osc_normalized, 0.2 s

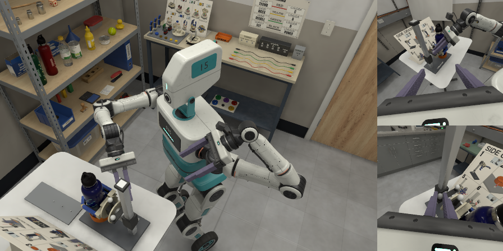R 444 216 177, 15 77 -62, 98 -19 0, 17. L 218 264 286, 77 -27 -57, -34 -94 -1, 100. Base. Camera 561 775 1134, -39 -58 -72, -85 52 4

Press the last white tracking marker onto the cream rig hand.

[0.000, 0.000, -0.010, 0.000, 0.000, 0.000, 1.00, 0.000, 0.000, 0.000, 0.000, 0.000, 0.000, -0.56, 0.000, 0.000, 0.000]
